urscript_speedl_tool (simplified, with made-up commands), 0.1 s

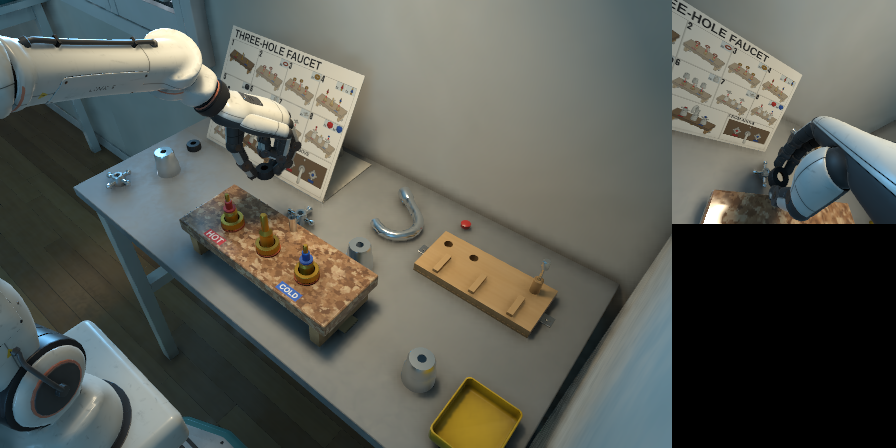R -146 603 781, 0 100 1, 89 0 47, 28, tips 21 40 177, 34 89 178, 9 89 178, -14 60 80, -31 60 72. Base. Camera 777, 0 70 71, 100 1 0

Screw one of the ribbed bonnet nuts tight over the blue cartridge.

speedl(in_tool([-0.218, -0.027, -0.067, -0.02, -0.02, -0.25]), a=5)
rq_move(231)
set_thumb([0.000, 0.000, 0.000])
set_index([0.000, 0.000, 0.000])
set_middle([0.000, 0.000, 0.000])
set_ring([0.000, 0.000, 0.000])
set_little([0.000, 0.000, 0.000])
set_base([0.000, 0.000, 0.00])
